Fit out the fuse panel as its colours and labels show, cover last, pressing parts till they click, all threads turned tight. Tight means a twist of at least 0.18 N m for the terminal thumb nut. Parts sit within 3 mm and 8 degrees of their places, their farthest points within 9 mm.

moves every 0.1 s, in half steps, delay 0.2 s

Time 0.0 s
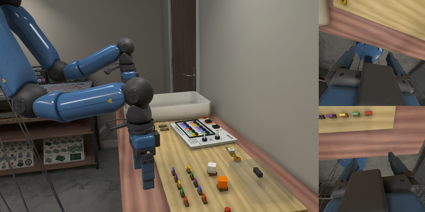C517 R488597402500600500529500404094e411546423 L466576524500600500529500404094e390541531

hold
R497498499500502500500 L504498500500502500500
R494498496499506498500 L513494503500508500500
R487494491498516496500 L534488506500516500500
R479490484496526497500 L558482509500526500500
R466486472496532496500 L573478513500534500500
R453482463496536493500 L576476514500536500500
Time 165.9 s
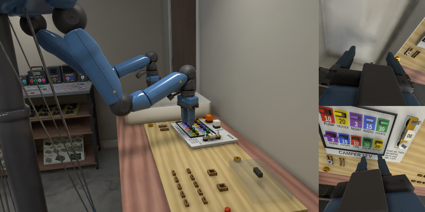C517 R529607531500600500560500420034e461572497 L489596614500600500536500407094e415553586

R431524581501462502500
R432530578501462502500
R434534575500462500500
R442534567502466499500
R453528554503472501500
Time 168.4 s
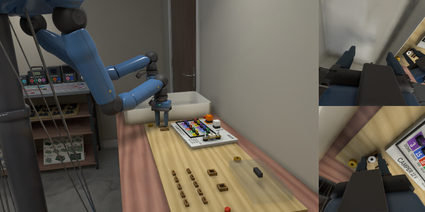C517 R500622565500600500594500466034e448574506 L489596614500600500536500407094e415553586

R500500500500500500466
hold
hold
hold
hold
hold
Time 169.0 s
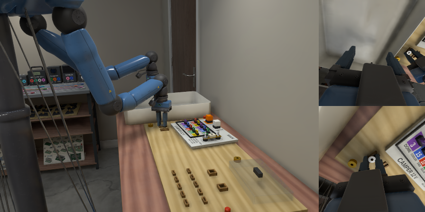C517 R500622565500600500594500466022e448574506 L489596613500600500536500407094e415553586

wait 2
R503494496
R509482491500504500500
R522460480502510499500
R534444470500514500500
R551444455500522500500
R564452444500528500500
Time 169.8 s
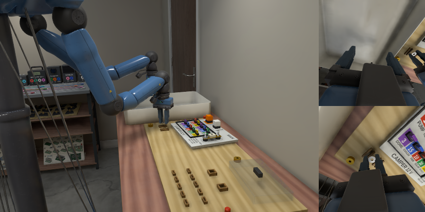C517 R504616562500600500592500461022e449574506 L489597614500600500536500407094e415553586

R574470437498532501500
R581488433498536501500
R582498431500538500500
R580498432499538498500
R580498432499538498500
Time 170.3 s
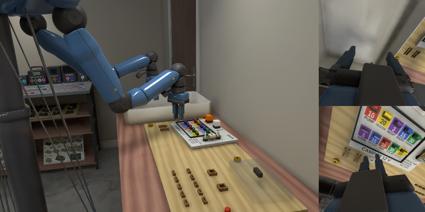C517 R523607546499600500577501436022e458571504 L489596614500600500536500407094e415553586

R580500432500538500500
R580500432500538500500
R580498432499536498500
R575498436499534498500
R569500441499530498500
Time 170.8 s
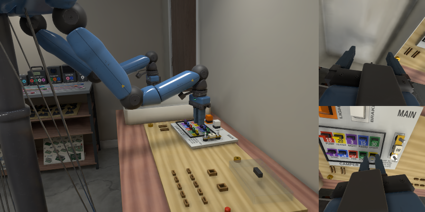C517 R546607527499600500549501413022e471566499 L489596614500600500536500407094e415553586

R555502453499524498500
R540504464499518498500
R525504479500510500500
R513504489500504500500
R504502496
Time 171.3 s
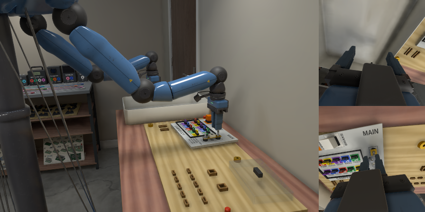C517 R561608514500600500527500404022e483558495 L489596613500600500536500407094e415553586

hold
hold
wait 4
R500500500500502500500
R500504500
R498506501
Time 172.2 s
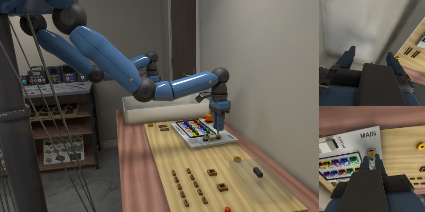C517 R562609513500600500526500403022e485557495 L489596614500600500536500407094e415553586

R498506501
R500506500
R500506500
hold
hold
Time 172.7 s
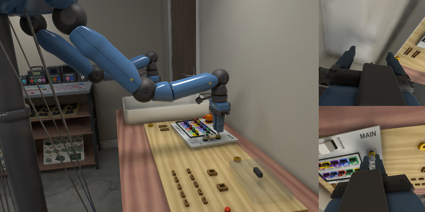C517 R562610513500600500525500403022e484557495 L489596614500600500536500407094e415553586

hold
R500502500
R500506500
R500510500
R500516500
R500518500
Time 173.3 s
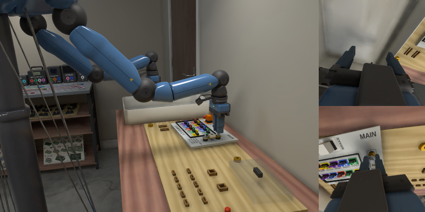C517 R562612513500600500525500403022e484557495 L489596614500600500536500407094e415553586

R500518500
R498512501
R499506498
R500502500
hold
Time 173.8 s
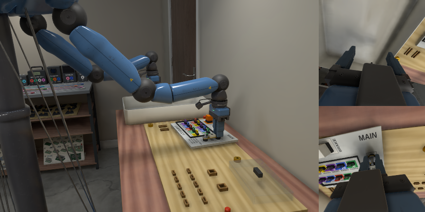C517 R562616513500600500525500403022e484557495 L489596614500600500536500407094e415553586

hold
hold
hold
R499500498500500500518
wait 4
R500500500
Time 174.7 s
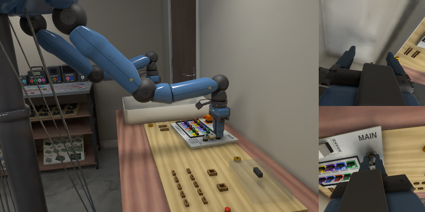C517 R562616513500600500525500403022e484557495 L489596614500600500536500407094e415553586

hold
R500490500
R498480501501500497500
R492464506501498497500
R478454515501496497500
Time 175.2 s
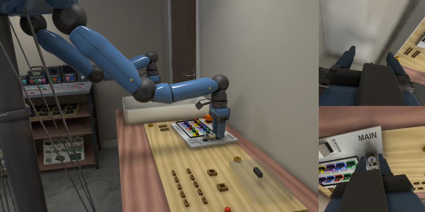C517 R562616513500600500525500403040e484557495 L489596614500600500536500407094e415553586

R457460530501490497500
R434476546501486497500
R421490557500478500500
R415498562500472500500
R413500563500468500500
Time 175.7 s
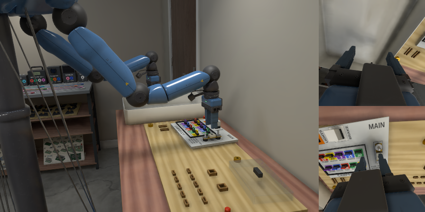C517 R553606519503600501532500405040e476563496 L489597613500600500536500407094e415553586

R414500560498464501500
R414502560498462501500
R412504561501462502500
R415510562501462502500
R413516563500462500500
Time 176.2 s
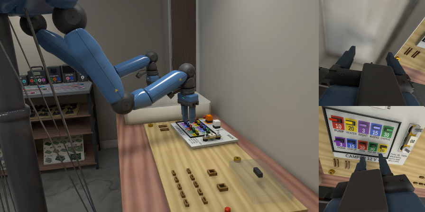C517 R532606535503600501557499418040e460571500 L489596614500600500536500407094e415553586

R413524563500462500500
R414530560501462502500
R414534560501466502500
R416534560499470503500
R421530557499476503500
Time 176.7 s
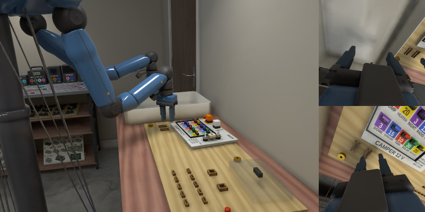C517 R506611553502600502585499447040e447575501 L489596614500600500536500407094e415553586

R430522552499484503500
R451514536499490503500
R472506520499494503500
R488502508
R496500502
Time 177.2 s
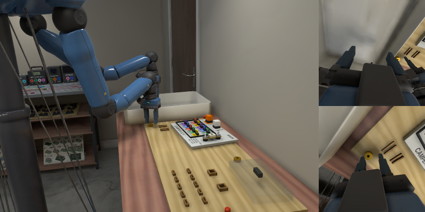C517 R486619568501600500594500465040e441576503 L489596614500600500536500407094e415553586

R500500500500500500500
hold
hold
hold
hold
hold
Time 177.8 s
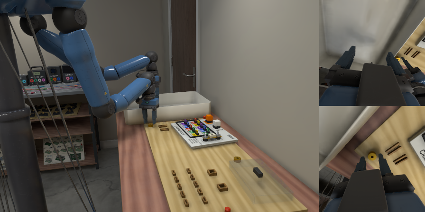C517 R484619569500600500594500466040e441576503 L489596614500600500536500407094e415553586

R500500500
R501502502
R502506504
R504510503
R503510501
R500508500
R500508500
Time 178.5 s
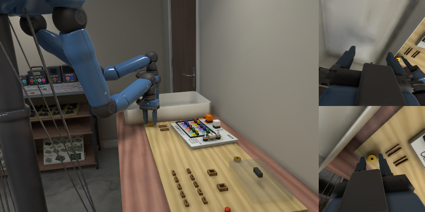C517 R485621569500600500594500466040e441576504 L489596614500600500536500407094e415553586

hold
hold
hold
R500500500500500500461
hold
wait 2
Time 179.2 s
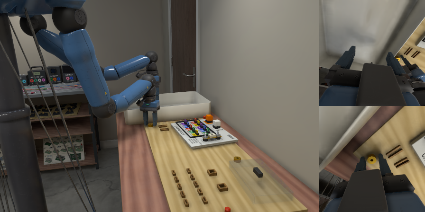C517 R485622569500600500594500466040e441576504 L489596614500600500536500407094e415553586

hold
hold
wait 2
R497492499504500498500
R499480498506500495500
R506462490506494495500
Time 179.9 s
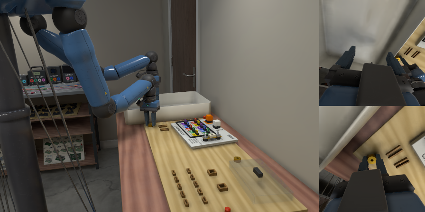C517 R485622569500600500594500466026e441576504 L489597614500600500536500407094e415553586

R519444480506488495500
R541438462505478493500
R558444442501468493500
R570462430497462495500
R577480426496462496500
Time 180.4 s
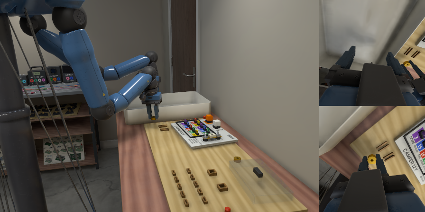C517 R491609563505600507598496478026e441577500 L488596614500600500536500407094e415553586

R578492423496462496500
R578498423496462496500
R576500424493462495500
R576500424493462495500
R578500423494462496500
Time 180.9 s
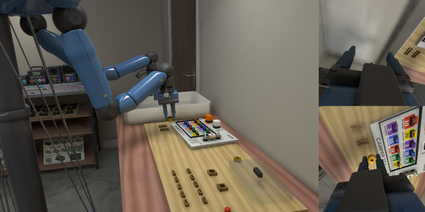C517 R513605542507600506599492515026e447576497 L489596614500600500536500407094e415553586

R578500423494462496500
R578500423493462499500
R577500426494464501500
R575502430495464503500
R566506436494464505500
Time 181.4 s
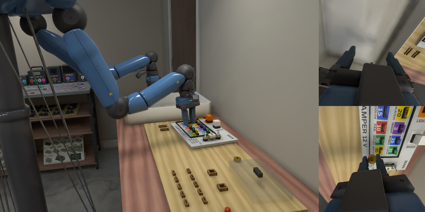C517 R534605522507600503587493549026e457573494 L489596614500600500536500407094e415553586

R546506453495472507500
R527504473497478508500
R511500490497468504500
R502498499498450501500
R498500501500424500500
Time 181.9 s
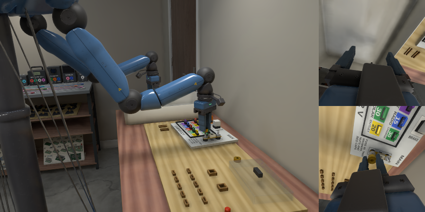C517 R547607509500600500569500572026e471567491 L489597613500600500536500407094e415553586

R498500501500406500500
R499500498500414500500
R500498500500436500500
R500498500500466500500
hold
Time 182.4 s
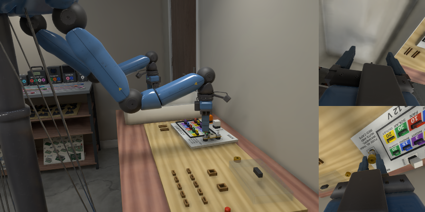C517 R547607509500600500505500600026e471567492 L489596614500600500536500407094e415553586

R498498501500498500500
hold
hold
R499500498
hold
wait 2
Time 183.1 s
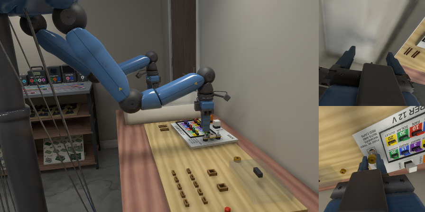C517 R547607509500600500495500600026e471567492 L489596614500600500536500407094e415553586

R500502500
R501504502
R500506500
R500506500
R500506500
R500504500
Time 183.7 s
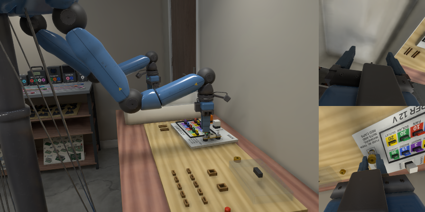C517 R547608509500600500495500600026e471567492 L489596614500600500536500407094e415553586

hold
hold
R500500500
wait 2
R500502500
R499506498
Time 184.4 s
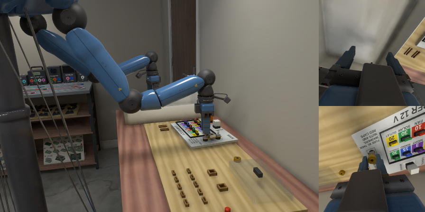C517 R547609509500600500495500600026e471567492 L489596614500600500536500407094e415553586

R499512498
R500518500
R500514500
R500508500
hold
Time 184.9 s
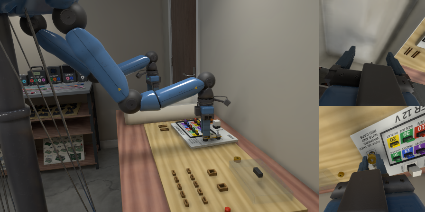C517 R547613509500600500495500600026e471568491 L489596614500600500536500407094e415553586

hold
hold
R500504500502528499500 L503500496497508499460
R500504500502560499500 L504500494496516497460
R500504500500584500500 L508498485496524496460
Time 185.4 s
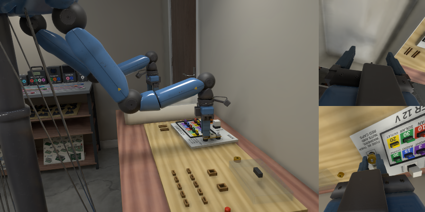C517 R547613509500600500498500600026e471567491 L489596613500600500535500406094e415553586

R500504500500602500500 L514500475493532495460
R499504498502610499500 L522500463492536493460
R499504498500610500500 L525500452493538490460
R499504498500610500500 L529500441493538490460
R499504498500612500500 L533500435493536490460
